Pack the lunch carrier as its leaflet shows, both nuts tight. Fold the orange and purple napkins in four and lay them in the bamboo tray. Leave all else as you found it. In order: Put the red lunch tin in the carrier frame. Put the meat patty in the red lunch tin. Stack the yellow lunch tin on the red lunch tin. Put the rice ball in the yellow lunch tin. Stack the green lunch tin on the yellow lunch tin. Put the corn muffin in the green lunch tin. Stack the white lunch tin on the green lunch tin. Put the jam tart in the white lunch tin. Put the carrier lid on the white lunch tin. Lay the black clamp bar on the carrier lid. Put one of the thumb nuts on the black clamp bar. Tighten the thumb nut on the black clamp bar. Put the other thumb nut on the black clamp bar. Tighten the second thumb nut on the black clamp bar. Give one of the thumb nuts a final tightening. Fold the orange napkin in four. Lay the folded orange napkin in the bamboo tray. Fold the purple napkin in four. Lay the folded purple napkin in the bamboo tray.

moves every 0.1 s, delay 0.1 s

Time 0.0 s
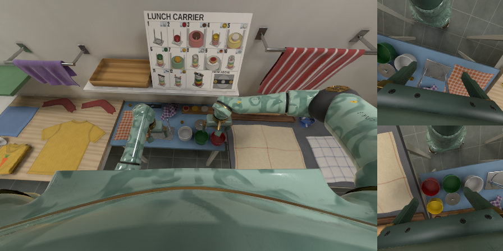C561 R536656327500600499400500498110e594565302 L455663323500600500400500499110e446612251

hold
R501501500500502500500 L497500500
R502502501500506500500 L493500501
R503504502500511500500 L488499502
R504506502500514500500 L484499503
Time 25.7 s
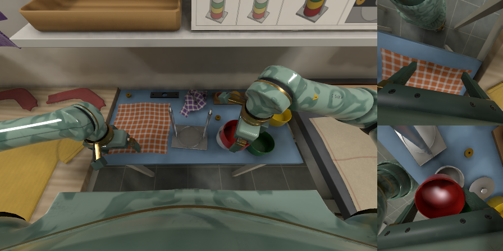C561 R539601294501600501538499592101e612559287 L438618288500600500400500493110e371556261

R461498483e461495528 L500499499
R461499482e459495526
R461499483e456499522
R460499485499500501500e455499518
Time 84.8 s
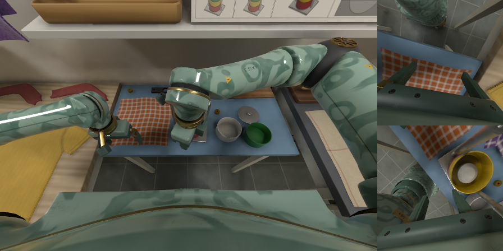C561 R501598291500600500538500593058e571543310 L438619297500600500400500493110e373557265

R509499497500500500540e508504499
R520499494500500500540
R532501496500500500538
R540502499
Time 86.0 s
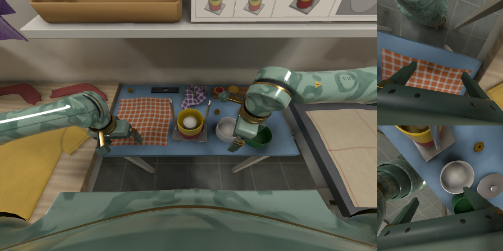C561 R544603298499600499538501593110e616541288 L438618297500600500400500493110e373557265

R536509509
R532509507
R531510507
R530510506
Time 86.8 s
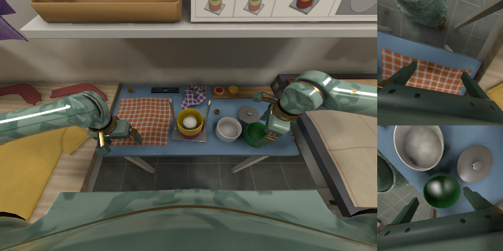C561 R570611304499600500538500593110e631541267 L438618297500600500400500493110e373557265

R500499500
hold
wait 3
R500503500
R500507500
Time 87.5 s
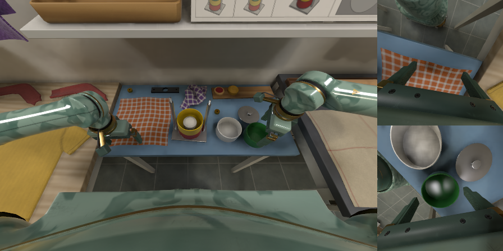C561 R572612304500600500538500593110e632541267 L438618297500600500400500493110e373557265

R500511500
R500514499
R500515499
R500515499
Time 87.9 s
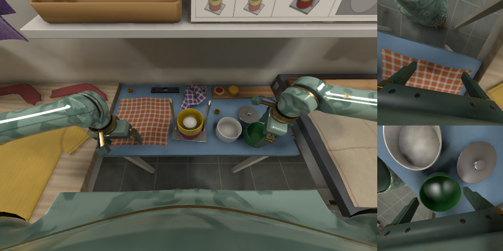C561 R572616305500600500538500593110e631542267 L438618297500600500400500493110e373557265

R500512500
R500508500
R500503500500501500500
R500500499
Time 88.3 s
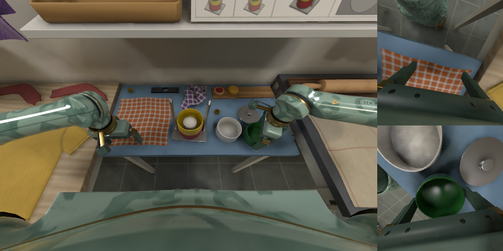C561 R572622305500600500538500593110e630545268 L438618297500600500400500493110e373557265

hold
hold
R500500500500500500496
hold
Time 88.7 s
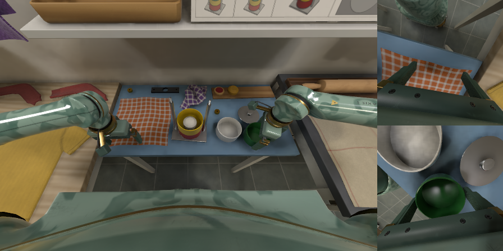C561 R572622304500600500539500592110e630545268 L438618297500600500400500493110e373557265

R500500500500500500496
hold
R500499499500500500496
hold
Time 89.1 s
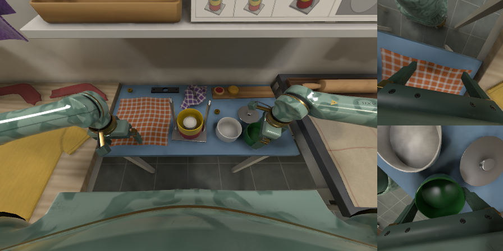C561 R572622305500600500539500592102e630545268 L438618297500600500400500493110e373557265

hold
hold
R500494500500499500496
R500488500
R500482499
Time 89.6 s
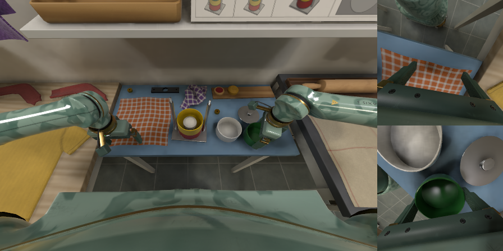C561 R572621304500600500538500592101e630544268 L438618297500600500400500493110e373557265

R500478498
R500476499
R498476498
R489477496
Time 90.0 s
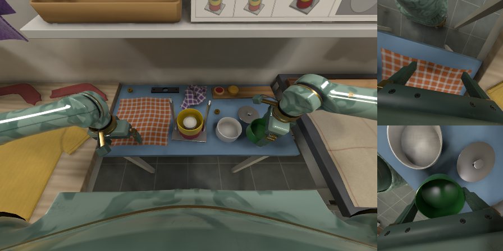C561 R572612304500600500538500593101e632541267 L438618297500600500400500493110e373557265

R479477494
R470479493
R464481491e483493529
R462483490
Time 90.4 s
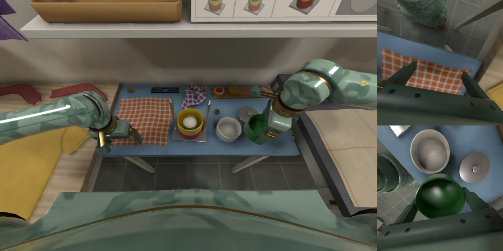C561 R563602302500600500538500592101e629539272 L438618297500600500400500493110e373557265

R461486489
R460489488
R460491488
R460492487
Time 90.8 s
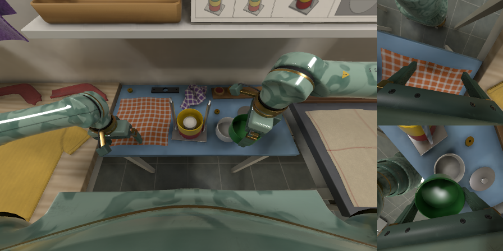C561 R546597297500600500538500592101e617537287 L438619297500600500400500493110e373557265

R459492487
R459492488
R460493489
R462495492
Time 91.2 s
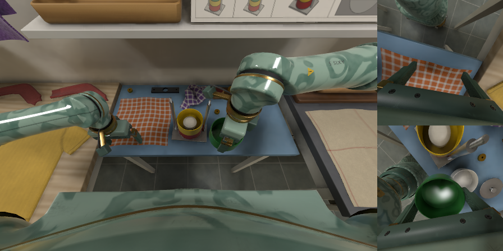C561 R528593292501600500538500592101e600538301 L438619297500600500400500493110e373557265

R463497495
R464498498
R466499501
R473500507
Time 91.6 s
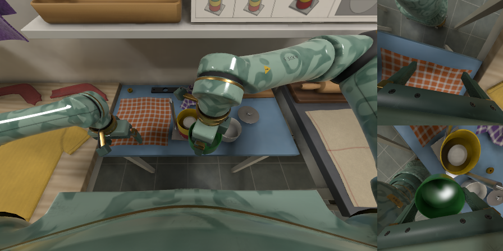C561 R511592290501600500538500592101e581538309 L438619297500600500400500493110e373557265

R482500513
R488500513
R492500510
hold
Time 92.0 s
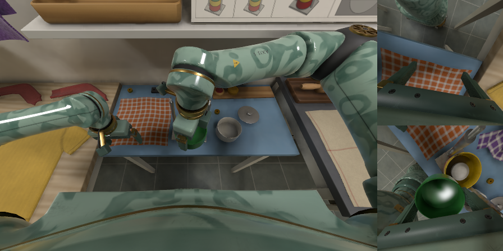C561 R502592294500600500538500592101e572538310 L438619297500600500400500493110e373557265

R499499501
hold
hold
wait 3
R501499503
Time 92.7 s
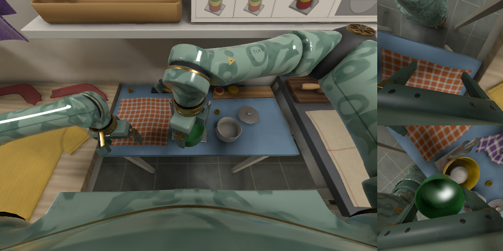C561 R501592295500600500538500593101e572538310 L438619297500600500400500493110e373557265

R501500507
R502500512
R502500516
R501500518
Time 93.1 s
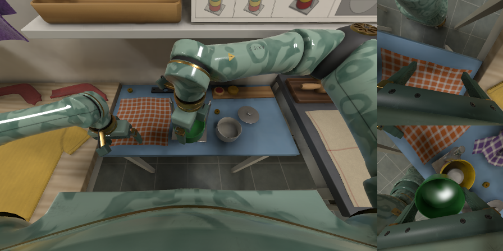C561 R502592300500600500538500593101e573537310 L438619297500600500400500493110e373557265

R501500519
R502499520
R502499519
R502501517
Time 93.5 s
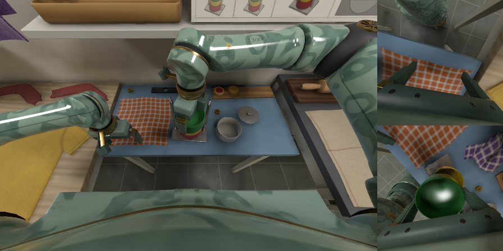C561 R502593308500600500538500592101e574536310 L438619297500600500400500493110e373557265

R501503514
R500505507
R500506501
R500506499
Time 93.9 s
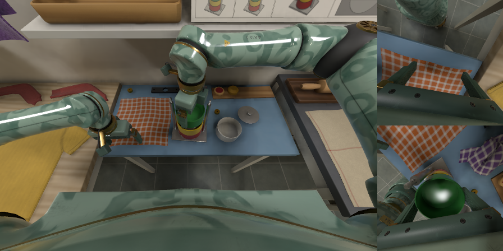C561 R502595313500600500538500592101e575536310 L438619297500600500400500493110e373557265

R500506499
R500505500
R500504500
R501503500
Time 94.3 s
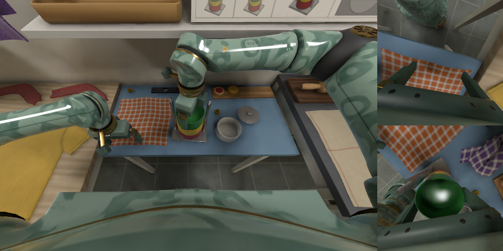C561 R502597313500600500538500593101e574538310 L438619297500600500400500493110e373557265

R501503499
R500502499
R500501500
hold
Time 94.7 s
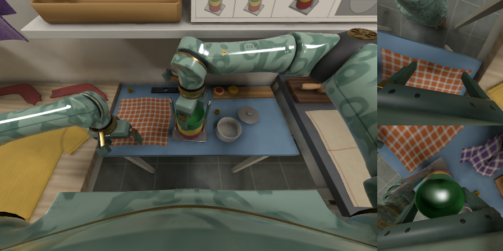C561 R502599313500600500538500593101e575539310 L438619297500600500400500493110e373557265

R500500499
hold
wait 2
R500499500500500500510
hold
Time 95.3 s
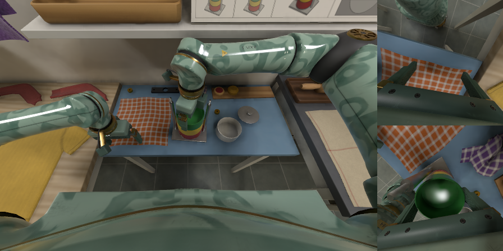C561 R502599313500600500538500593101e575539310 L438619297500600500400500493110e373557265

hold
R500500499
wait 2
R500497500
R500493500
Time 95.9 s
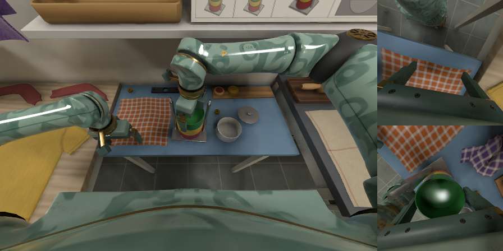C561 R502599313500600500538500593110e575539310 L438619297500600500400500493110e373557265

R500487499
R500482499
R500481496499500501500
R499483489e501496500
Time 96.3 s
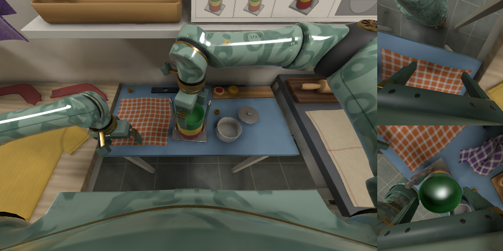C561 R502593313500600500538500592110e575536310 L438619297500600500400500493110e373557265

R499488481500500500500
R498495473
R497499468
R497500467
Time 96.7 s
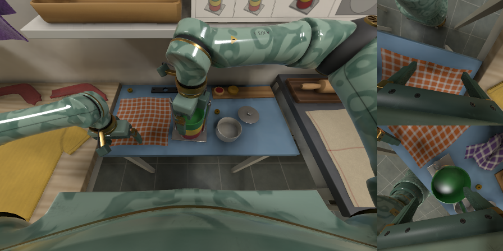C561 R502589304499600500538500592110e574535310 L438619297500600500400500493110e373557265

R498500471
R499500477
R499500486
R499499494
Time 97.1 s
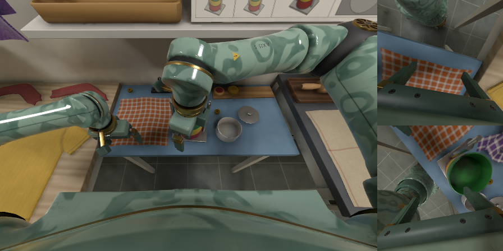C561 R501589292500600500538500592110e571536310 L438619297500600500400500493110e373557265

R500499498
hold
hold
R509501498500500500496
R519503496
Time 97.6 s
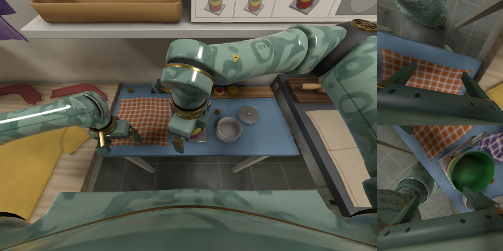C561 R501589291500600500538500592110e571536310 L438619297500600500400500493110e373557265

R531505497500500500496
R539507500
R541509504500500500496
R540511508
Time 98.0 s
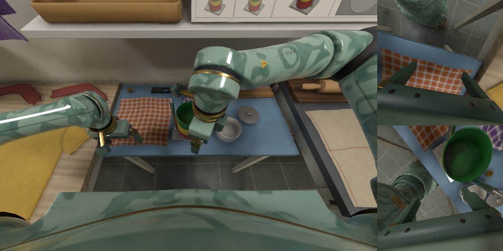C561 R511590291499600500538501593102e584537308 L438619297500600500400500493110e373557265

R539514515500500499496
R537518522
R536519525500500499496
R535519526
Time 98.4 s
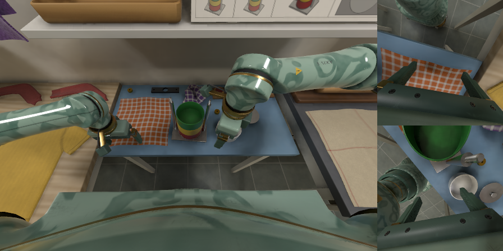C561 R530598297499600499538501593094e603539299 L438619297500600500400500493110e373557265

R531519529501496500496
R528517534502492500500
R525515538503490499496
R522514540504488499500
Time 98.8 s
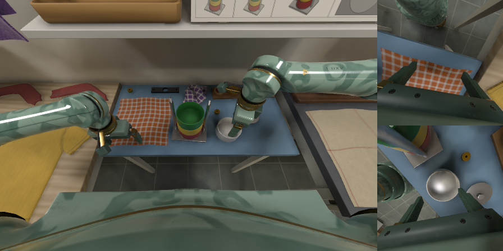C561 R543605309499600500534501594086e614540291 L438618297500600500400500493110e373557265

R519513541504487499496
R517511541503488499500
R513507542503491499496
R509504542503492499500
